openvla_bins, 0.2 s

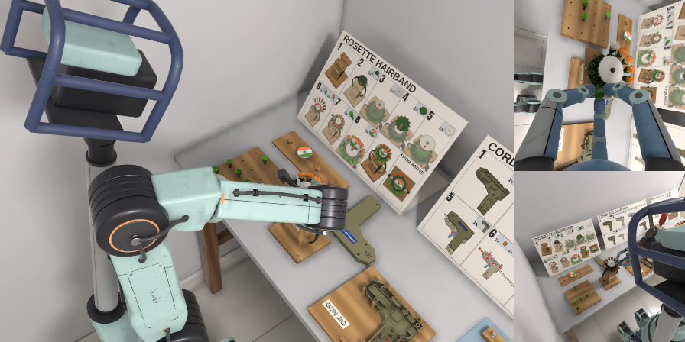R 114 76 1179, -3 5 100, 96 -28 4, 15, tips 0 -16 146, 13 7 146, -13 8 146. Base. Camera 1959, 0 -65 -76

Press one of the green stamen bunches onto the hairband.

128 129 130 128 128 128 21 128 128 128 128 128 128 127 127 128 128 128 128
